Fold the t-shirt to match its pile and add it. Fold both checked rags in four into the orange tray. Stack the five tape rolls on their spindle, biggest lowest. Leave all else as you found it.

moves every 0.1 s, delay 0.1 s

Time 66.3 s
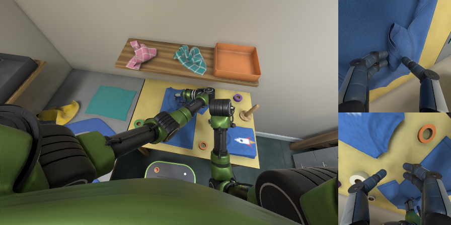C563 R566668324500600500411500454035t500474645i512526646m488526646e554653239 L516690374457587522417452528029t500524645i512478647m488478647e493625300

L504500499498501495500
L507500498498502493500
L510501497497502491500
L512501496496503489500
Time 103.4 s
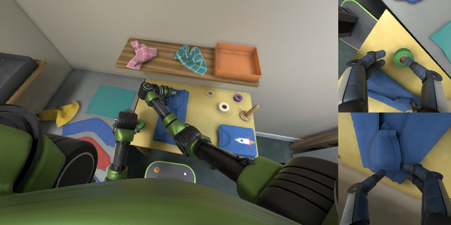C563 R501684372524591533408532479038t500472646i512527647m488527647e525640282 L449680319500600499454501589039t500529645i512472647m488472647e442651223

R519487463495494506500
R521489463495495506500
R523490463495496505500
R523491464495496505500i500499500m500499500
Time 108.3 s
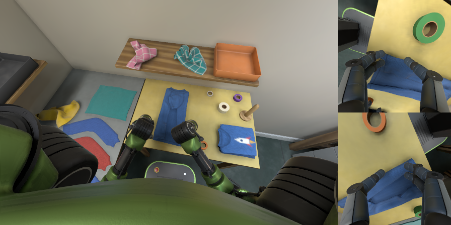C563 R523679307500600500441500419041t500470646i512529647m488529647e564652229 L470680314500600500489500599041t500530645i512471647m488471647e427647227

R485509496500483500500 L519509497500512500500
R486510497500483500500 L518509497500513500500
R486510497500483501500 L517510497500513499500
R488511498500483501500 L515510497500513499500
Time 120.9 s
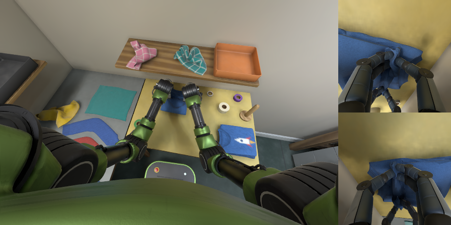C563 R529689379497599515473514405000t500492642i512510645m488509645e547647270 L498689386508599514505486599001t500509642i512491645m488490645e457648283

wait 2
R500500501t500514493i500488495m500488495 L500500500t500485493i500512495m500514494
R501501502t500512495i500489496m500489496 L500501501t500486494m500513495
R501501502t500507497i500493497m500493497 L501501502t500491496i500507497m500509496
R501501503t500497501i500501500m500502500 L501501503500500501500t500502501i500498501m500499500
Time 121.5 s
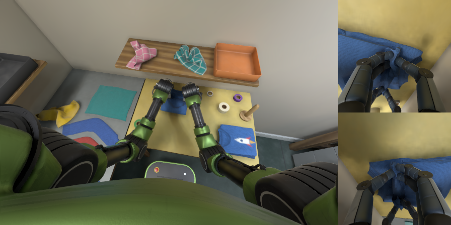C563 R529689379497599515473514405000t500492643i512510645m488509645e547647271 L498689386508599514505486599002t500509643i512490645m488489645e458648283

R501500503t500488502i500509501m500509501 L501500503t500510503i500491502m500492501
R501500503t500490503i500507502m500508502 L501500503t500510503
R501500503t500484502i500514501m500515501 L501500503t500515502i500486501m500487501
R501500503t500493501i500509501m500510501 L501500503t500509501i500490501m500492501
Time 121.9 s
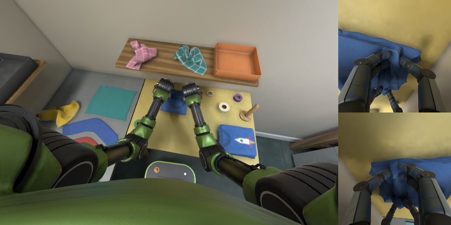C563 R530689380497599515473514405019t500481645i512517646m488517646e547647271 L498689388507599514505486599020t500519646i512483646m488482646e458647284

R501500503t500491500i500516500m500516500 L500500503t500510500i500484501m500486501
R501499503501500500500t500497500i500511500m500510500 L500499503t500503500i500488501
R501499503t500492500i500516500m500515500 L501499503501500500500t500506500i500484500m500485500
R501499504t500495500 L501499504t500503500
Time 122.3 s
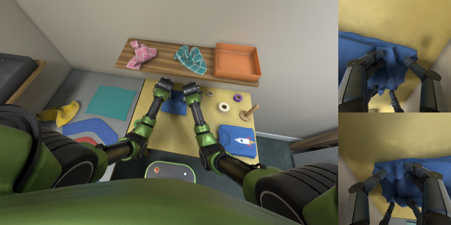C563 R530689382497599516473514405043t500472646i512532646m488532646e547647272 L498689389507599514505486599044t500529646i512468646m488468647e458647285

R501499504501500499500t500491500i500515499m500514499 L501499504t500508500i500485499m500486499
R501499504t500494500 L501499504501500500500
Ri500509500
R500499501501500500500i500504500m500503500 Li500496500m500497500
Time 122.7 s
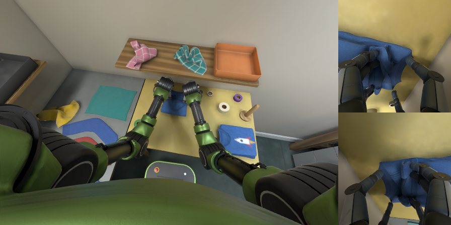C563 R530689383497599516473515405060t500465646i512542645m488542645e546646273 L499689390507599515505485599060t500535646i512458646m488458646e459646286

Ri500501501m500500501 Li500499501m500500501
Ri500499501m500497501 Li500501501m500502501
Ri500497501m500496501 Li500503501m500503501
Ri500496501m500495501 Li500504501m500504501
Ri500496501m500495501 Li500504501m500505500
Ri500496501m500495501 Li500505501m500505500
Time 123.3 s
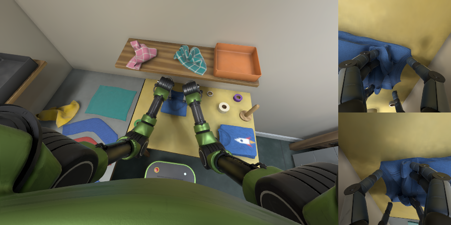C563 R530689383497599517473515405057t500465646i512539646m488539647e546646273 L499689391507599515505485599058t500535646i512460647m488461647e459646286

Ri500496501m500495500 Lm500505500
Ri500496501m500495500 Li500504500m500504500
Li500503500m500504500
Ri500497500 Li500503500
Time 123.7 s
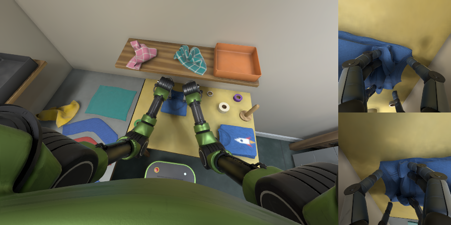C563 R530689383497599517473515405052t500465646i512534647m488534647e546646274 L499689391507599515505485599053t500535646i512465647m488466647e459646286

Li500502500
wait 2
Ri500500499
Rm500500499 L500499500501500500500m500500499
R500499500501500500500i500501499 L500498500502500500500i500500499
R500497500503500499500 L501497500503500500500m500499500
R500495500505500498500m500501500 L501495500506500499500
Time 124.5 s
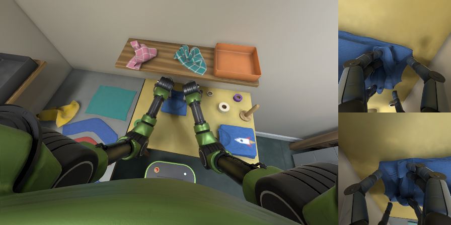C563 R530689383497598517473516405051t500465646i512533646m488533646e547646273 L499689391507599516505484599051t500535646i512467646m488467646e459646286

R500492499507500498500i500501501 L501492500508500499500
R500490499509500497500i500501501 L500490499510500499500
R500488497511501497500i500501501 L499488498511500500500
R500487495512501497500 L499487495512499500500i500499501
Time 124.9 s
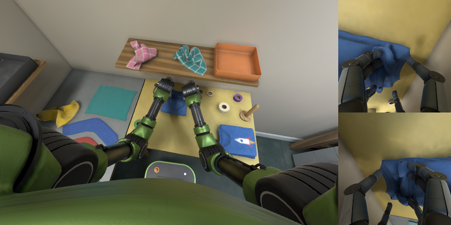C563 R531686383500597524474524406052t500465646i512534647m488534646e547648269 L499686391508597524505476597052t500535646i512466646m488466646e457648282

R500485493512501497500 L498486493512499500500
R500487491510501497500 L497486492511499499500
R499488491509501497500 L497488491509499499500
R499491493506501498500 L497491493507499499500
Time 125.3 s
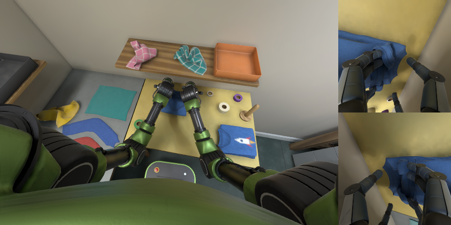C563 R531682382503593536474536410052t500465646i512535647m488534646e548650263 L498682389508593536504464593053t500535646i512465647m488466646e455650275

R500494495505501499500 L498494495
L499496497
R500498498
hold
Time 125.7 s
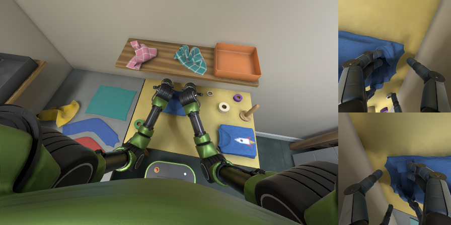C563 R531680381505591541473541413052t500465646i512535647m488534646e548650261 L498680388509591540503459591053t500535646i512465647m488466646e454650273

hold
hold
R500499495499500500500i500499500 L499499495501499500500i500501500
R500498491498500500500t500501500 L497498490502498499500t500499500
R500496483497500500500t500504499i500496499m500497500 L494496482504496498500t500496499i500503499m500503500
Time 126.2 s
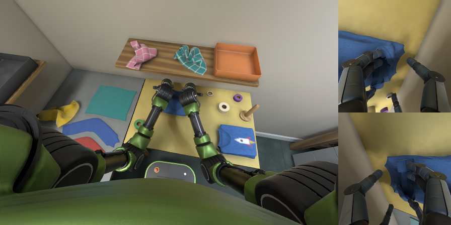C563 R530680380505591541473541413052t500465646i512535647m488534646e548650260 L497680388508591541502459591053t500535646i512465647m488466646e454651272

R500494476496501500500t500502500i500498500m500498500 L491494475505494498500t500498500i500502500m500502500
R500493469495501500500t500504499i500496499m500497500 L486495468506492497500t500496499i500504499m500503499
R501493464494502499500t500501500i500499500 L481495464507491497500t500499500i500502500m500502500
R503495461493502499500t500503500i500497500m500498500 L476496463507491496500t500497500i500502500m500503500
